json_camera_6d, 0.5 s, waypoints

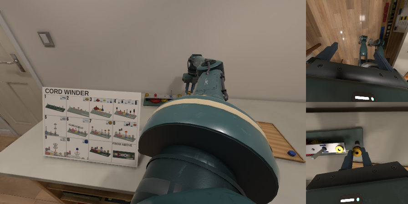R 248 -74 799, -2 84 55, 99 -4 10, 26. L -374 258 -117, 0 83 56, 41 -51 75, 110. Base. Head -66 34. Camera 486, 0 -83 -56
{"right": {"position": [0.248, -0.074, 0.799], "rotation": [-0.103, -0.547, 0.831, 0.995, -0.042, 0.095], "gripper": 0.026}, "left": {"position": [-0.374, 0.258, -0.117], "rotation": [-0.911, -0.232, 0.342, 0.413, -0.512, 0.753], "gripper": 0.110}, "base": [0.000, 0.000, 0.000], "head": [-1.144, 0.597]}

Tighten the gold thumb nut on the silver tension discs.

{"right": {"position": [0.247, -0.075, 0.799], "rotation": [0.832, -0.296, 0.469, 0.555, 0.473, -0.685], "gripper": 0.016}, "left": {"position": [-0.374, 0.258, -0.117], "rotation": [-0.911, -0.232, 0.342, 0.413, -0.512, 0.753], "gripper": 0.110}, "base": [0.000, 0.000, 0.000], "head": [-1.144, 0.597]}
